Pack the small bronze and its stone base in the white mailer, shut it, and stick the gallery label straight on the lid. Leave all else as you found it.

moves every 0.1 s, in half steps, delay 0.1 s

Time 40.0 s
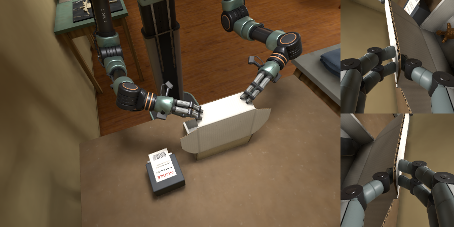C554 R508630342593536487530410469000t500493645i512507646m488506646e422622421 L550630356432536436507590543000t500507644i512492646m488493646e559620466

R496530503442500505500 L498528504456500463500
R497530501444502506500 L499528502457498461500
R499532497443504508500 L500530500455496460500i500522489m500520490
R500532496442508505500i500479489m500476487 L501530498453494464500
R501530494445508500500 L502528496453494468500
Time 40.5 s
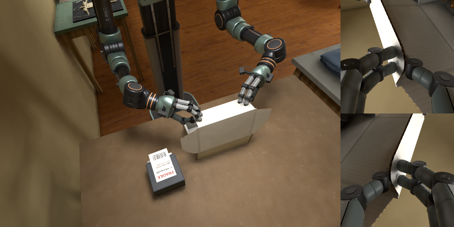C554 R508636342592527471533407517000t500492646i512507645m488506646e422623432 L550636356443527423537593505000t500508645i512493645m488494646e553623474

R502530492445506495500 L502528492453494473500
R502530487447506494500 L503526490454494475500
R503530486452506494500 L503524488455494478500t500470480
R503528486456504494500 L503522488459494480500
R501522489470504497500 L504518491473496487500
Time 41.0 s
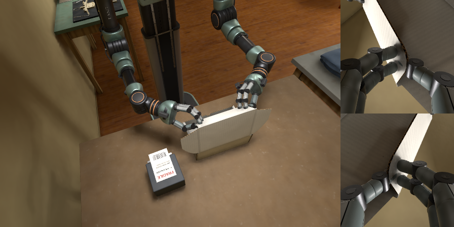C554 R508641340591503459527422556000t500491647i512508645m488506646e425624436 L551641354449503414555578470000t500510646i512492645m488494646e550623475

Rt500528483i500482491m500479489 L503510495t500473484i500519492m500516492
R498506499512502508500t500513494i500492497m500491496 L500502500513498500500t500488494i500508497m500507497
R496498503531500513500t500499500i500500501m500501500 L499494506530498506500t500501500i500499500m500499500
R496490505545500513500t500498500i500502500m500502500 L498488508542500514500t500502500i500498500m500498500
R496484505550498511500t500497500i500503500m500503500 L498482508547502518500t500503500i500497500m500497500
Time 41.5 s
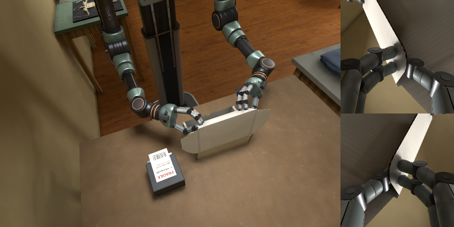C554 R508641339592500461526424560001t500490647i512508646m488508646e426624434 L551641353448500414556576466001t500511646i512492645m488493646e550623474

R497478505552496508500t500496500i500504500m500503500 L499478506547504523500t500503499i500496500m500496500
R497476505554494504500t500490499i500511500m500510500 L499476506547506527500t500509499i500490500m500490500
R495476506554492500500i500513500m500511500 L503474508544508533500t500507500i500489501
R491476505554492495500t500494499i500512500m500507500 L505476509541508535500t500505500i500489501m500493501
R479476506552494490500t500498499i500505500 L512474517537506538500i500492501
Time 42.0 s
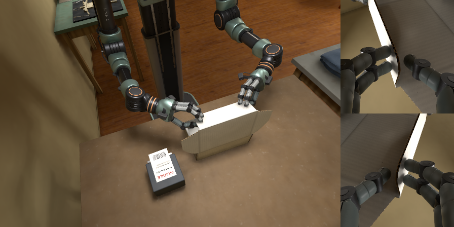C554 R508637341593522470529407522020t500481646i512519646m488517647e422623432 L551637355442522422536593499018t500519646i512482646m488484646e554622474

R468474507549498486500i500500501 L521474526534502539500
R454476507548502488500i500495501m500499500 L533476532533498536500i500499500
R445478504551506492500i500495500 L544478533537494534500i500504500
R444486491551512501500 L554486522542488527500i500506500
R449494473553518510500 L559494507549482522500
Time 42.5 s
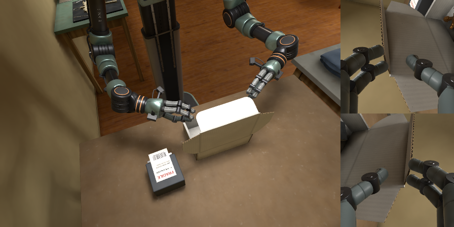C554 R498631342595525481521405478024t500479645i512521647m488519647e410620425 L557631361434525430505595530025t500520646i512476647m488481647e565620475

R452498457556520518500i500499500 L563498493556480518500
R458500450556520518500 L562502483556480517500
R465504445557522519500 L561504476559478516500
R473508447557522519500 L553508473559478516500
R484512455557520521500 L541510471557480515500
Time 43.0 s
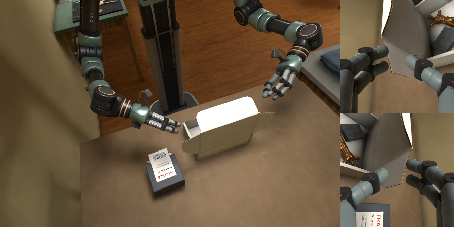C554 R487632331587547483525430433023t500479645i512519647m488519647e403614413 L573632359439547436481570569022t500520646i512481647m488481647e576615468

R493514463555520520500 L527514473555480516500
R503516475548518517500 L511516477549482513500
R509514487540514513500 L501516485541486511500
R509510495527510509500 L495510493528490507500
R506504501514506507500 L495504497516494503500
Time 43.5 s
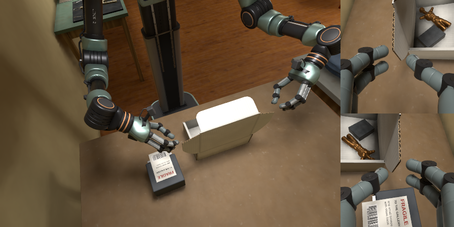C554 R485637322576565495520470407023t500479645i512519647m488519647e414612399 L580636353441565452462530588022t500520646i512481647m488481647e577608451

R501502503505502504500 L497500501
hold
hold
R501498503500500500500
hold
hold
